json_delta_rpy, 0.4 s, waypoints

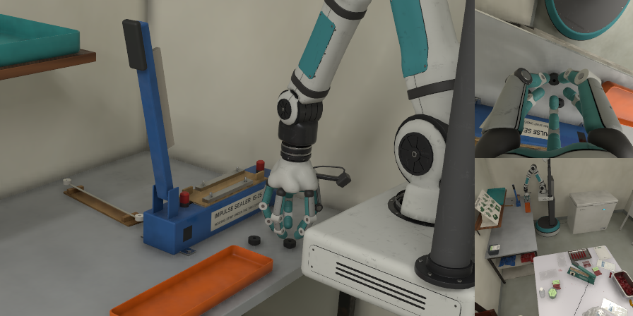R 398 -77 844, 0 1 -100, 48 88 1, 35, tips 0 -25 147, 24 -8 147, 15 21 147, -15 21 147, -25 -8 147. Base. Camera -454 1107 1498, 61 -72 -33, -75 -66 5

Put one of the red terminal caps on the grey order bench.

{"arm": {"position": {"x": 54.7, "y": 36.3, "z": 78.5}, "rotation": {"roll": 3.4, "pitch": -0.8, "yaw": 14.1}, "thumb": {"thumb_x": 0.0, "thumb_y": -0.5, "thumb_z": 0.2}, "index": {"index_x": -0.4, "index_y": 0.4, "index_z": 0.0}, "middle": {"middle_x": -0.6, "middle_y": -0.6, "middle_z": 0.2}, "ring": {"ring_x": 0.0, "ring_y": -0.2, "ring_z": 0.0}, "little": {"little_x": 0.7, "little_y": 0.5, "little_z": 0.2}}, "base": {"forward": -0.1, "left": 0.1, "turn_left": 0.0}}
